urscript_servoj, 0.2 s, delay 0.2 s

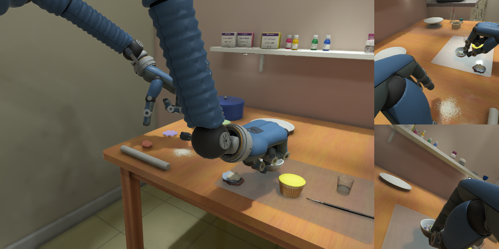R joints 122 -7 -13 112 7 57 18, 801 -371 49, 52 -7 -85, 82 -24 53, 0, tips 27 64 198, 31 86 200, 11 72 102, -19 69 90. L joints 115 -3 7 57 45 -53 -60, 799 9 111, -33 -26 -91, -67 74 3, 94, tips 26 6 198, 26 -158 200, 11 -70 120, -18 -65 107. Torso joints 152. Camera 88 -616 421, 75 57 -33, 61 -80 1
servoj([2.1242, -0.1293, -0.2204, 1.9572, 0.1229, 0.9880, 0.3202]) # right
rq_move(255) # right
set_thumb([0.027, 0.064, 0.198]) # right
set_index([0.031, 0.086, 0.200]) # right
set_middle([0.011, 0.072, 0.102]) # right
set_ring([-0.019, 0.069, 0.090]) # right
servoj([2.0056, -0.0556, 0.1285, 0.9955, 0.7861, -0.9252, -1.0552]) # left
rq_move(99) # left
set_thumb([0.026, 0.006, 0.198]) # left
set_index([0.026, -0.158, 0.200]) # left
set_middle([0.011, -0.070, 0.120]) # left
set_ring([-0.018, -0.065, 0.107]) # left
set_torso([0.152])

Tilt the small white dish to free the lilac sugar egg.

servoj([2.1433, -0.1502, -0.2535, 1.9599, -0.0889, 1.0011, 0.2712]) # right
set_thumb([0.029, 0.079, 0.192]) # right
set_index([0.033, 0.069, 0.194]) # right
rq_move(71) # left
set_thumb([0.026, 0.018, 0.196]) # left
set_index([0.027, -0.166, 0.198]) # left
